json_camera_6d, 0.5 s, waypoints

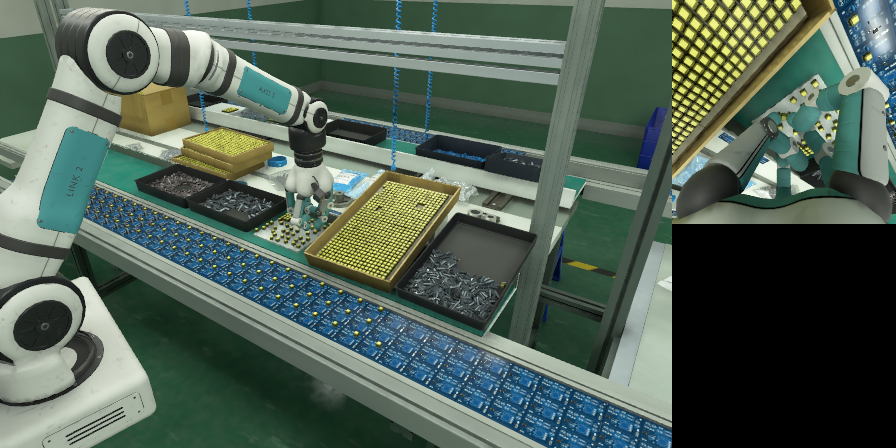R -53 2 1079, 2 87 49, -76 -30 57, 28, tips 0 27 99, 26 -9 109, 7 10 147, -16 21 108, -11 -4 147. Base. Camera 565, -2 -87 -49
{"arm": {"position": [-0.053, 0.002, 1.079], "rotation": [-0.647, 0.387, -0.657, -0.762, -0.302, 0.573], "gripper": 0.028, "thumb": [0.000, 0.027, 0.099], "index": [0.026, -0.009, 0.109], "middle": [0.007, 0.010, 0.147], "ring": [-0.016, 0.021, 0.108], "little": [-0.011, -0.004, 0.147]}, "base": [0.000, 0.000, 0.000]}

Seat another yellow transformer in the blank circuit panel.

{"arm": {"position": [-0.053, -0.007, 1.075], "rotation": [-0.647, 0.386, -0.658, -0.762, -0.302, 0.573], "gripper": 0.028, "thumb": [0.000, 0.027, 0.100], "index": [0.026, -0.009, 0.109], "middle": [0.006, 0.009, 0.146], "ring": [-0.016, 0.022, 0.108], "little": [-0.011, -0.003, 0.146]}, "base": [0.000, 0.000, 0.000]}
